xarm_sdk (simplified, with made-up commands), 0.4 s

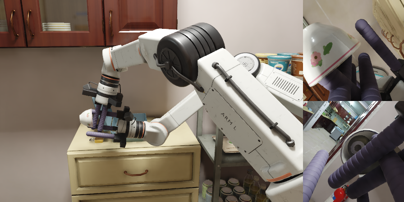R 785 170 164, 60 77 22, -14 -17 97, 72. L 770 152 149, 18 23 -95, 39 -91 -15, 14. Camera 94 669 475, 62 -74 -27, -77 -64 -1
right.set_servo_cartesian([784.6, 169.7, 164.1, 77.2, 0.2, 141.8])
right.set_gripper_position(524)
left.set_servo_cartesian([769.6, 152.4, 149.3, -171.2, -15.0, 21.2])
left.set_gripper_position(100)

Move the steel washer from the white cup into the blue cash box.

right.set_servo_cartesian([784.5, 168.7, 165.9, 68.6, -0.1, 141.8])
right.set_gripper_position(498)
left.set_servo_cartesian([770.8, 152.5, 147.9, -166.7, -22.0, 19.8])
